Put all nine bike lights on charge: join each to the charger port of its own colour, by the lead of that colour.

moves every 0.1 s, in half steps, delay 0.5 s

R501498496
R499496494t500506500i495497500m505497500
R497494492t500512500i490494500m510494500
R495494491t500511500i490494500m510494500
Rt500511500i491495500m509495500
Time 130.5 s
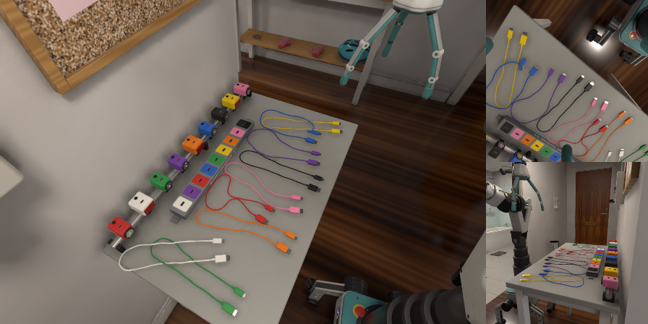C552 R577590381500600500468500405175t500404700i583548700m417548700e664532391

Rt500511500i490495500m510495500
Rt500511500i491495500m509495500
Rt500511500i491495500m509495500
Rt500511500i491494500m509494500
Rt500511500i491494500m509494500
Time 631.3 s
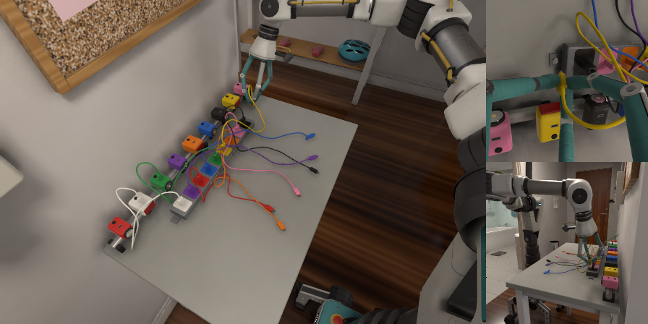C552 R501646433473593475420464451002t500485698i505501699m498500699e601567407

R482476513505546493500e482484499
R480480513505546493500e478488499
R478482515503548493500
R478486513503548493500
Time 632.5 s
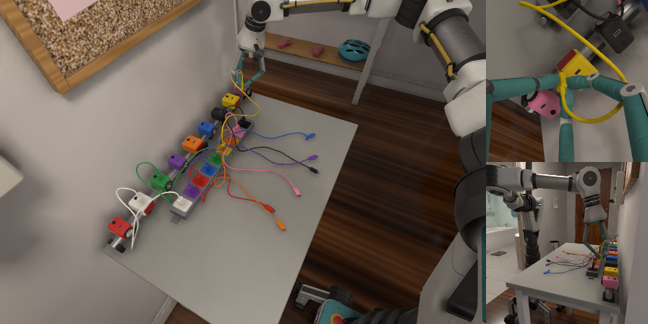C552 R492637443477597505407476527002t500485698i505501699m498500699e596561406

R496500501
hold
hold
hold
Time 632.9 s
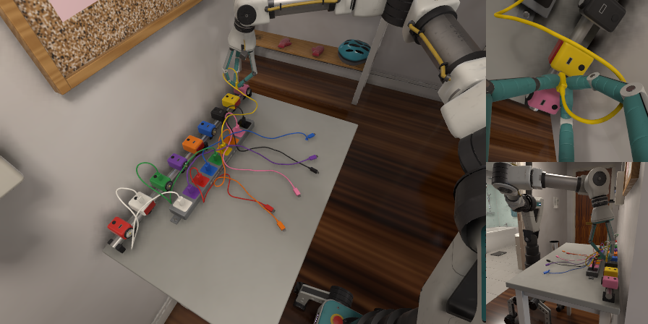C552 R487638447481598510413479545002t500485698i505501699m498500699e587559405

hold
R499500492504500499500
R494502487508500499500
R491510479516500496500
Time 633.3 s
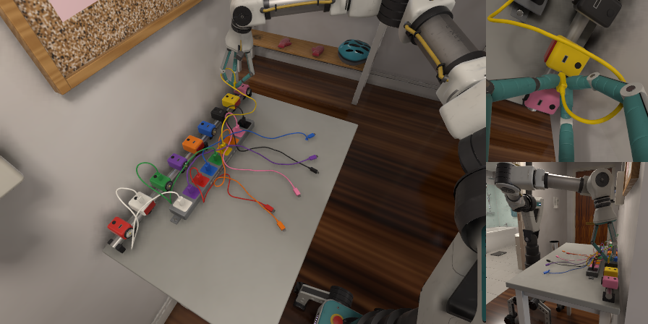C552 R486639447482598510414479547002t500485698i505501699m498500699e585559405

R488514475520498495500
R488520475521498495500
R489520477522498497500
R493518483520498497500
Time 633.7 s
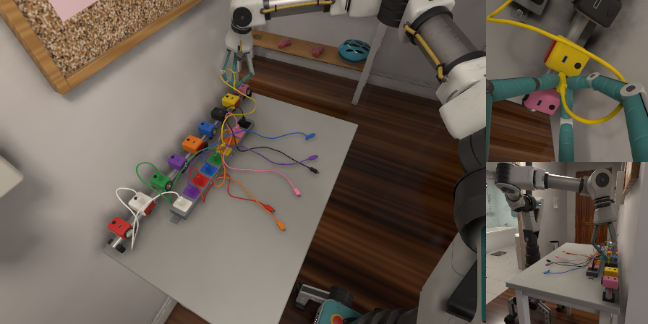C552 R486639447482598511414479547002t500485698i505501699m498500699e585559405

R496512486516498498500
R499508494e494516503
R500506498504500499500e495520505
R500504502e498520502
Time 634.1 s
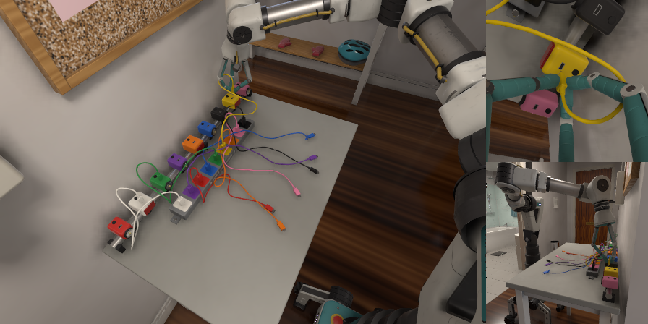C552 R484642444484596521413476544002t500485698i505501699m498500699e584558405

R500502502
R502502500
R502504498
hold
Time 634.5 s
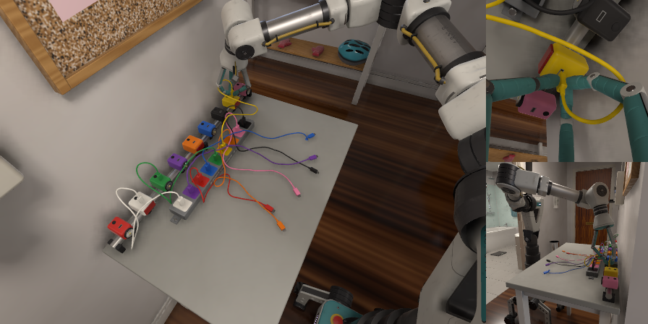C552 R483645443485594529413474541002t500485698i505500699m498500699e583559405

Rt500522492i468483482m531482482
Rt500525490i464481478m535480478
Rt500528488i461479475m538479475
hold
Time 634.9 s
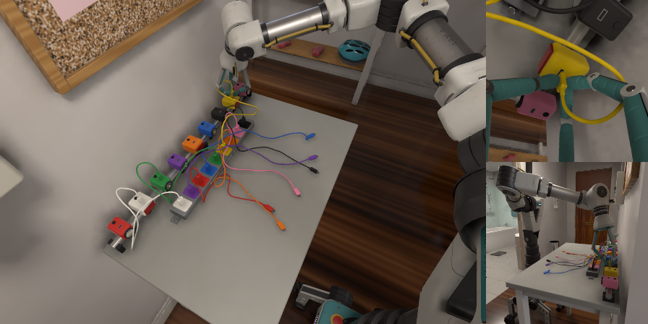C552 R483646444485594529413474541002t500485697i505501699m498501699e583561405

Rt500527489
hold
R501498496
R501496496
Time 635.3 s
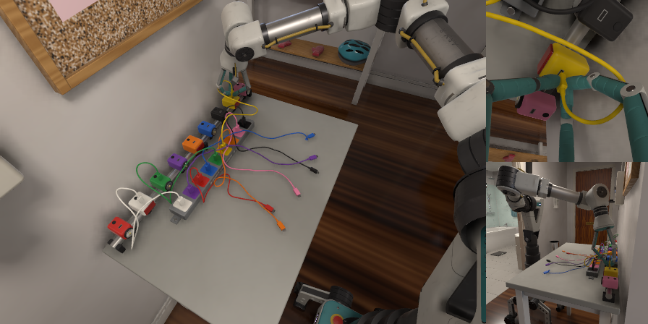C552 R483646444485594529413474541001t500486697i505501699m498501699e583561405

hold
R499496496t500524491i464481479m534480479
Rt500517494i471485485m527484485
R499496494
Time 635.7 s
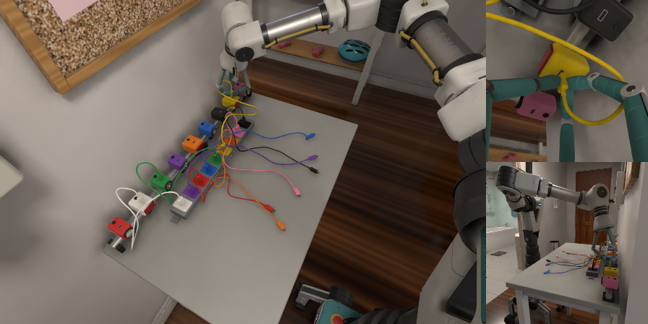C552 R483646444485594529413474541001t500486697i505501699m498501699e583561405

R499498496t500518494
R501500496
R502502498
Rt500520493i469484483m529483483
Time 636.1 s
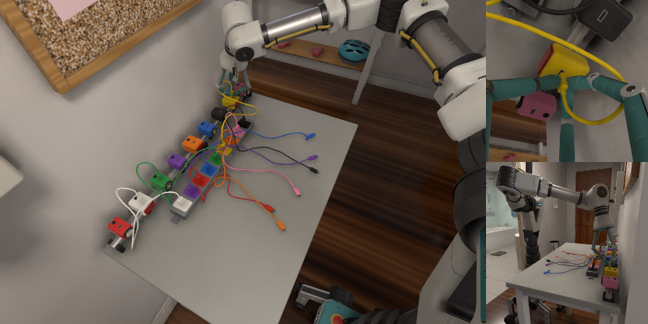C552 R483646444485594529413474541001t500486697i505501699m498501699e583561405

Rt500523491i466482480m533481480
Rt500526490i462480477m537479477
Rt500527488i461479475m538478475
hold
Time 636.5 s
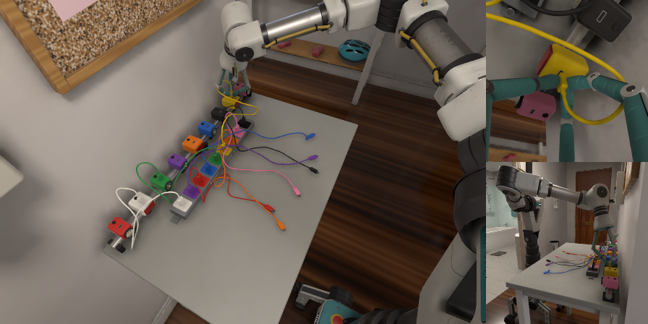C552 R483646444485594529413474541002t500486697i505501699m498501699e583561405

Rt500527489
hold
R501498496
hold
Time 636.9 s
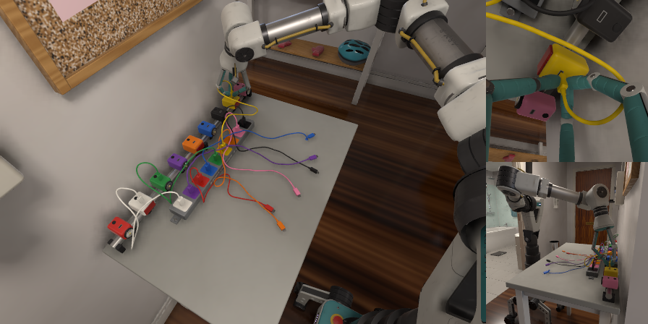C552 R483646444485594529413474541001t500486697i505501699m498501699e583562405

R501496496
R501494496
hold
R501494496
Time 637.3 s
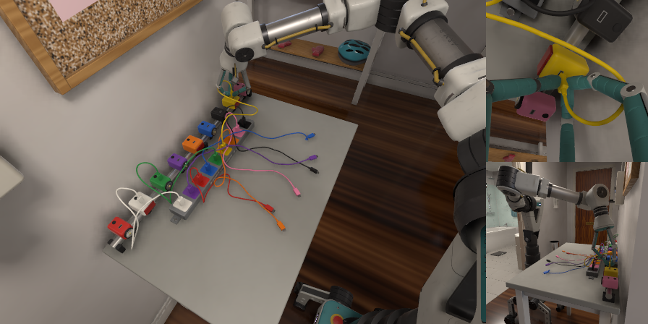C552 R483646444485594529413474541001t500487696i505501699m498501699e583562405

hold
hold
hold
R502498498
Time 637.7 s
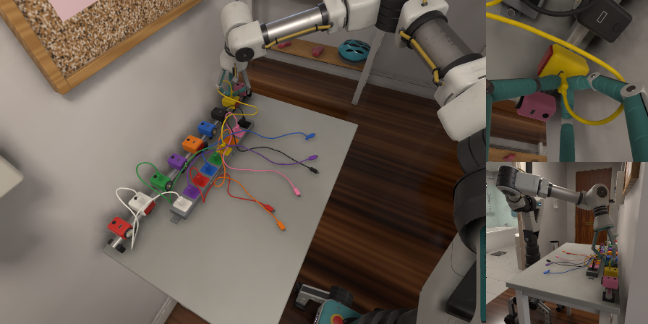C552 R483646444485594529413474541001t500487696i505501699m498501699e583561405

Rt500520493i468484482m530482482
R502500498t500517495i471485485m527484485
R502502498t500517494
R502504498
